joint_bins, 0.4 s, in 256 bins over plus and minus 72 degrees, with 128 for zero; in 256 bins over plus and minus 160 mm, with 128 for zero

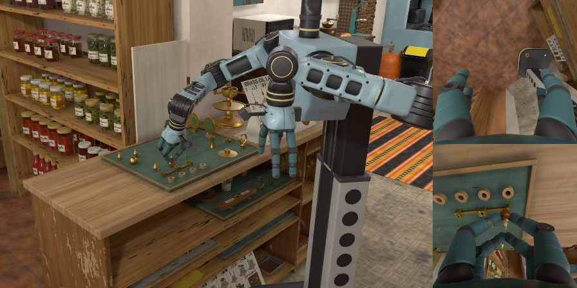R joints 57 33 -80 99 43 -97 31, 478 -164 103, 20 -30 -93, 84 55 1, 11, tips 19 -13 130, 19 14 130, -19 5 128, -19 -5 128. L joints 93 116 -74 133 -78 105 -72, 264 430 334, 0 0 -100, 0 -100 0, 112, tips 19 66 131, 19 -66 131, -19 -66 131, -19 66 131. Torso joints 783. Base. Camera 552 1350 751, -15 -92 -37, -99 16 1

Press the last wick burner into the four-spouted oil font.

126 159 137 155 137 124 131 0 128 128 129 128 127 127 128 128 128 128 128 128 128 128 128 128 128 128 128 255 128 128 128 128 128 128 128 128 128 128 128 128 128 128 128 128
